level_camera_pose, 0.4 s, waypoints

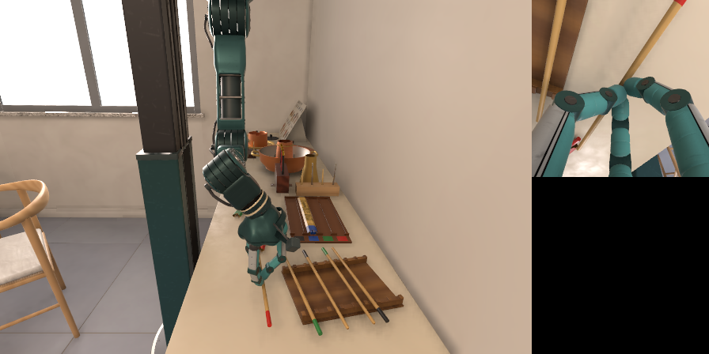R -4 404 488, 0 100 -2, -99 -1 -12, 2, tips 0 -2 150, 11 6 155, -11 7 155. Base. Camera 460, 0 35 94, 100 -1 0
R499601372500600498401499488002t500500500i500500500m500500500 B500500500

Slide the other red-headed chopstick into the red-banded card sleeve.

R495606371500600497401500513000t500514492i489494495m510494495
